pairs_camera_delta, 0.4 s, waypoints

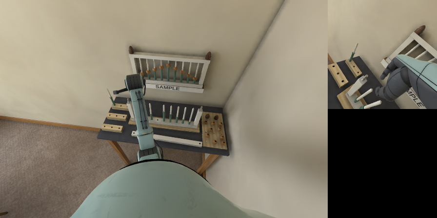R -176 -84 851, -1 56 83, -21 -81 55, 14, tips 19 33 149, 21 80 150, 8 52 88, -13 48 80. Base. Head -9 53. Camera 1687, 0 -61 -79

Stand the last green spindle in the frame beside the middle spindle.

position x=-130 y=-52 z=+36 rotation rx=+0.3 ry=-0.1 rz=+0.1 grip=-1 thumb thumb_x=+0 thumb_y=+0 thumb_z=+0 index index_x=+0 index_y=+0 index_z=+0 middle middle_x=+0 middle_y=+0 middle_z=+1 ring ring_x=+0 ring_y=+0 ring_z=-1 | base forward=+0 left=+0 turn_left=+0.0 | head pan=+0.1 tilt=+0.0
